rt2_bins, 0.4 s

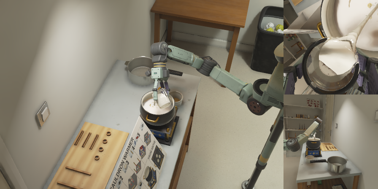R 668 296 275, -39 62 -68, -20 -78 -59, 78. Base. Camera 147 1339 1506, 36 -59 -72, -86 -51 -1

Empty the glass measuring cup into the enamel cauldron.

0 134 125 125 152 165 130 123 128 128 128
